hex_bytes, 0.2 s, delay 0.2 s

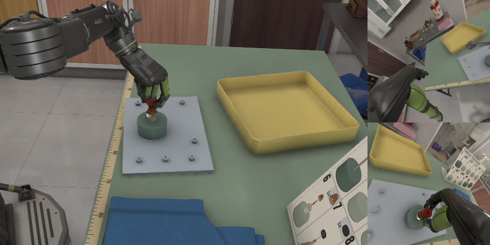R -58 568 871, 0 100 2, 91 1 -41, 20, tips 15 28 124, 24 63 126, 6 62 126, -10 42 56, -22 42 51. L -242 354 1132, 0 100 0, -93 0 -36, 96, tips 15 12 123, 21 -106 124, 4 -106 125, -13 -107 122, -28 -104 102. Base. Camera 674, 2 59 81, 100 -4 0

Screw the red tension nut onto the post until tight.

7F47FD8017F9804D35F1C7F17FA8028008008008008008007FB80E7F98008008007FC7FF800800800800000800800800800800800800800800800800800800800800800800800
